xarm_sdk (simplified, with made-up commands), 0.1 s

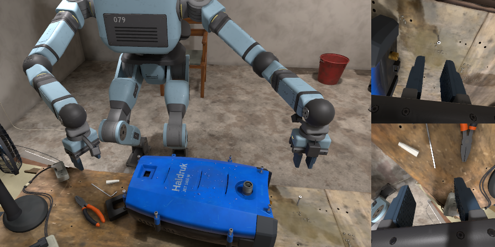R 726 -35 137, 0 2 -100, 87 -49 -1, 58. L 708 652 179, 3 0 -100, 1 100 0, 26. Camera 1342 374 742, -81 -10 -57, -12 99 -1
right.set_servo_cartesian([726.2, -35.1, 137.2, -179.4, -1.3, 60.8])
right.set_gripper_position(524)
left.set_servo_cartesian([708.3, 652.2, 179.0, -179.7, 1.4, 179.6])
left.set_gripper_position(235)

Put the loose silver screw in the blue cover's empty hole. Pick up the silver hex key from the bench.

right.set_servo_cartesian([732.9, -30.7, 91.5, -180.1, -0.2, 60.7])
left.set_servo_cartesian([724.7, 657.4, 128.8, -180.1, 0.1, 180.1])
